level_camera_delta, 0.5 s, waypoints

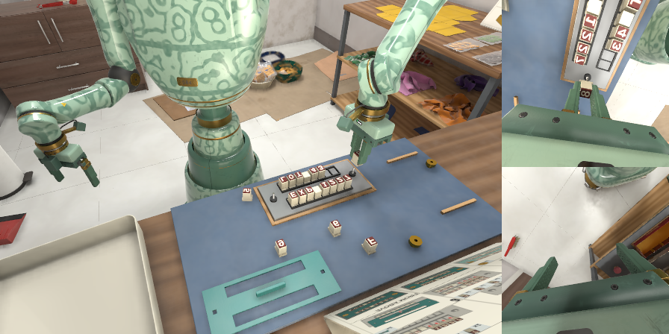R -535 583 594, 0 100 0, 98 0 -22, 110. L 241 490 546, 0 100 0, -40 0 92, 19. Base. Camera 585, -4 69 73, 100 5 0

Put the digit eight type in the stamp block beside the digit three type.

R500500500 L433509510500506501492 B500500500
